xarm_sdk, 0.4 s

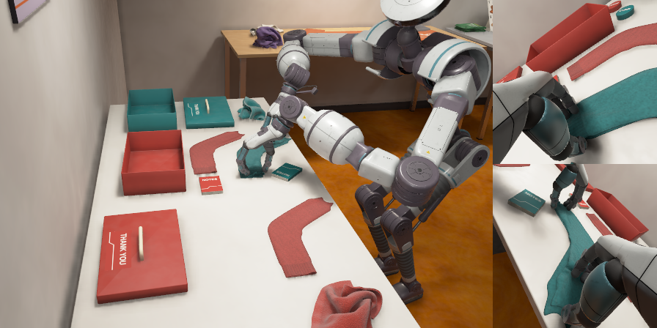R 586 -159 23, 2 0 -100, 91 42 2, 54, tips 21 20 153, 30 95 154, 6 95 154. L 764 80 23, 1 0 -100, -99 13 -1, 46, tips 21 -28 153, 30 -94 154, 6 -94 154. Base. Camera 1267 1401 789, -29 -83 -47, -95 32 2
right.set_servo_cartesian([585.6, -159.3, 23.3, 179.1, 0.4, 115.1])
right.set_gripper_position(389)
right.move_thumb(21.3, 20.1, 152.9)
right.move_index(29.8, 94.9, 154.2)
right.move_middle(5.6, 95.0, 154.5)
left.set_servo_cartesian([763.8, 79.6, 23.2, -179.4, 0.1, -97.7])
left.set_gripper_position(327)
left.move_thumb(21.1, -27.8, 153.2)
left.move_index(29.8, -93.9, 154.3)
left.move_middle(5.8, -93.9, 154.1)
base.move(0.0, 0.0, 0.0)

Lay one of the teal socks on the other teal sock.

right.set_servo_cartesian([585.7, -159.4, 38.3, 179.2, 0.3, 115.1])
right.set_gripper_position(239)
right.move_thumb(22.5, 35.2, 151.5)
right.move_index(29.7, 87.3, 153.5)
right.move_middle(5.7, 90.3, 153.7)
left.set_servo_cartesian([764.3, 79.5, 41.2, -179.5, 0.0, -97.7])
left.set_gripper_position(300)
left.move_thumb(21.4, -27.3, 153.0)
left.move_index(29.8, -90.7, 154.5)
left.move_middle(5.8, -89.4, 153.6)
